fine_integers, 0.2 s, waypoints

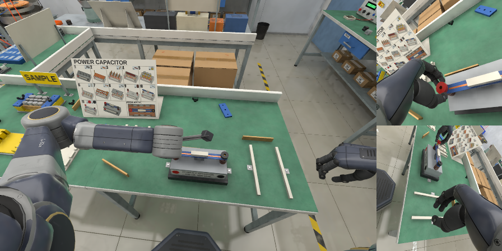R 333 -378 207, 0 0 -100, 42 91 0, 15, tips 15 32 124, 24 62 125, 6 62 125, -10 40 66, -21 39 59. L 413 91 146, -2 0 -100, -96 -28 2, 21, tips 14 -26 125, 24 -62 125, 6 -61 125, -10 -43 56, -22 -42 51. Base. Head 6 50. Camera 109 7 650, 64 7 -77, 11 -99 0
33267,-37776,20688,6800,30662,-25,1547,1507,3170,12389,2418,6224,12523,599,6210,12500,-979,3980,6586,-2133,3880,5934,41278,9052,14563,24985,-18818,-165,2057,1446,-2583,12461,2399,-6160,12481,584,-6121,12538,-980,-4343,5567,-2201,-4154,5109,0,0,0,1097,8743

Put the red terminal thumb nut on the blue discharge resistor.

33275,-37787,20675,6800,30656,-39,1555,1523,3177,12390,2403,6230,12456,594,6167,12458,-983,3979,6588,-2067,3890,5892,41264,9062,13818,24956,-18802,-178,569,1532,-4423,11999,2218,-5425,12271,559,-5191,12166,-990,-4367,5546,-2134,-4069,5187,-7,9,3,1096,8740
